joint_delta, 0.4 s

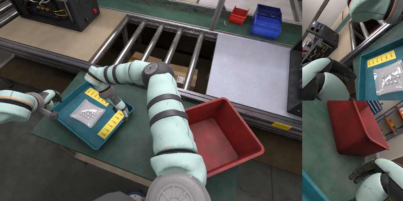R joints 89 43 -101 71 -104 119 -32, 467 -219 124, -7 13 -99, -87 -49 0, 46, tips 13 12 105, 18 69 106, 4 72 105. L joints 105 39 -93 103 78 -71 94, 522 -8 251, 6 7 -100, -92 39 -3, 46, tips 13 -12 105, 18 -70 106, 3 -72 105. Torso joints 255. Camera 93 -184 774, 49 -25 -84, -43 -90 2

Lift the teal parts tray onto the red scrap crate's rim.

R483475505482500486514506t500495500i500502500m500500500 L387512487425376681235505t500505500i500499500m500500500
